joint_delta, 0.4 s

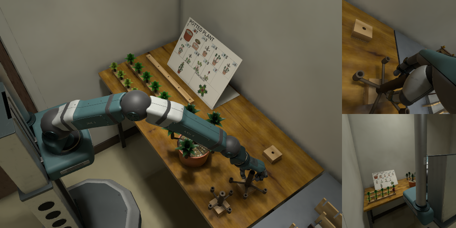R joints 36 57 66 19 -6, 659 -425 858, -4 -6 -100, 86 -52 0, 36, tips 15 21 124, 24 72 125, 6 72 125. Torso joints 598. Base. Camera 104 -806 1976, 29 56 -77, 88 -47 0

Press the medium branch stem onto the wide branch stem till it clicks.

R500500500500500488t500506500i500494500m500493500 B500500500
